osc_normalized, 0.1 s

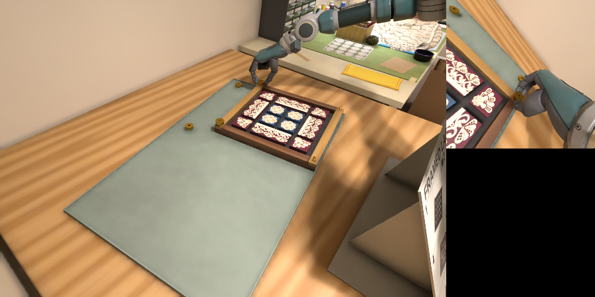R 564 -499 51, 4 0 -100, 100 4 4, 17, tips 15 32 124, 24 65 125, 6 63 125, -10 40 59, -21 40 54. Base. Camera 407 396 522, 23 -71 -66, -94 -34 3

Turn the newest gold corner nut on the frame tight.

[-0.001, 0.003, -0.002, 0.002, 0.000, -0.140, 0.96, 0.000, 0.000, 0.000, 0.000, 0.000, 0.000, 0.000, 0.000, 0.000, 0.000, 0.005, -0.011, 0.000, 0.000, 0.000, 0.000, 0.000, 0.000]
